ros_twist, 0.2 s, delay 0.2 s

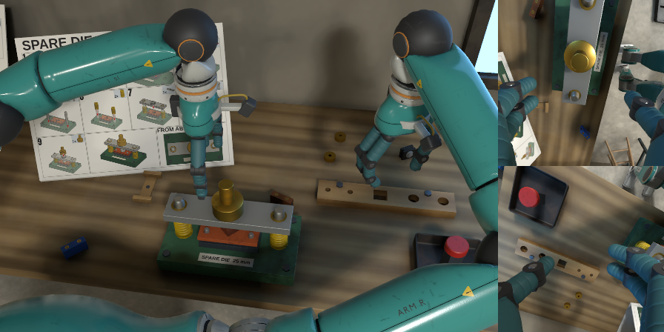R 378 -468 226, 0 0 -100, -30 95 0, 59, tips 0 -39 146, 12 38 146, -12 37 146. L 404 -170 225, 0 0 -100, -100 9 0, 98, tips 0 58 146, 12 -57 147, -12 -57 147. Base. Camera -231 -252 844, 71 1 -70, -1 -100 -3

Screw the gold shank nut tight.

right_twist: {linear: {x: 0.000, y: 0.000, z: 0.000}, angular: {x: 0.00, y: 0.00, z: 0.00}}
right_gripper: {position: 0.060}
right_thumb: {thumb_x: 0.000, thumb_y: 0.000, thumb_z: 0.000}
right_index: {index_x: 0.000, index_y: 0.000, index_z: 0.000}
right_middle: {middle_x: 0.000, middle_y: 0.000, middle_z: 0.000}
left_twist: {linear: {x: -0.009, y: 0.200, z: 0.013}, angular: {x: 0.00, y: 0.00, z: 0.00}}
left_gripper: {position: 0.100}
left_thumb: {thumb_x: 0.000, thumb_y: 0.000, thumb_z: 0.000}
left_index: {index_x: 0.000, index_y: 0.000, index_z: 0.000}
left_middle: {middle_x: 0.000, middle_y: 0.000, middle_z: 0.000}
cmd_vel: {linear: {x: 0.000, y: 0.000}, angular: {z: 0.00}}
